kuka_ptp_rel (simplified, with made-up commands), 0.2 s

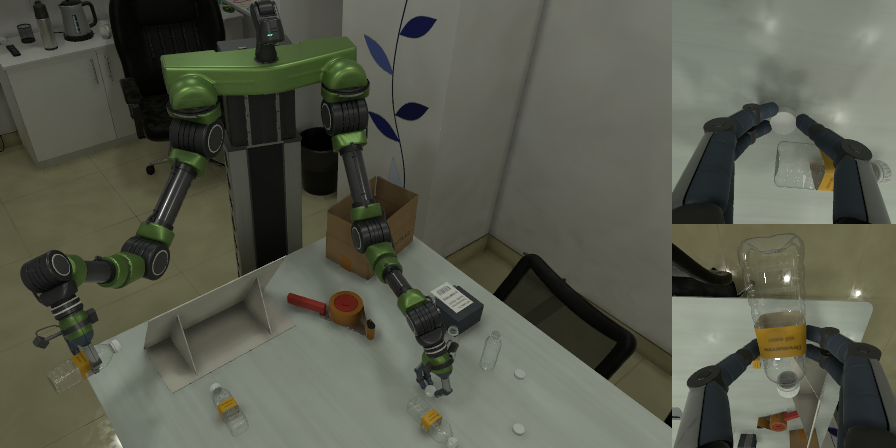R joints 39 51 81 38 -108 134, 608 -570 1070, 0 0 -100, -90 -43 0, 40, tips 0 -30 145, 12 28 146, -12 28 146. L joints 2 35 59 -14 -56 -158, 740 265 783, 0 0 -100, 94 35 0, 21, tips 0 21 145, 12 -15 146, -12 -20 146. Torso joints 563. Base. Camera 1562 -330 2131, -74 27 -62, 32 95 2

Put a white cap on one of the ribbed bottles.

R: GRIP(25.3)
L: PTP_REL {A1 1.18, A2 2.16, A3 1.62, A4 -2.13, A5 -5.99, A6 3.51}
L: GRIP(6.4)
L: SET_thumb({thumb_x 0.0, thumb_y -1.1, thumb_z 0.0})
L: SET_middle({middle_x 0.0, middle_y 1.0, middle_z -0.4})
